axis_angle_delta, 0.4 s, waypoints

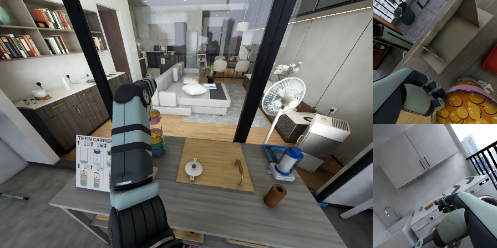R 301 -587 340, 98 20 -6, 21 -97 10, 81, tips 13 -10 103, 18 89 104, 3 90 105, -11 90 102. L 255 711 308, 36 43 -83, 52 65 56, 2, tips 12 -31 104, 20 -45 105, 6 -45 104, -9 -36 46. Base. Head 56 34. Camera 101 75 700, 46 69 -56, 83 -56 0

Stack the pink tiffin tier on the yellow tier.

right position: 0.0 0.0 0.0; rotation: 0.68 -0.71 0.17 0.1
left position: 0.0 0.0 -0.8; rotation: -0.91 -0.06 -0.41 1.2; gripper: 0.0; thumb: 0.1 -1.0 -0.3; index: 0.0 0.2 0.0; middle: -0.1 0.7 -0.4; ring: 0.0 0.0 0.0
base: 0.0 0.0 0.0
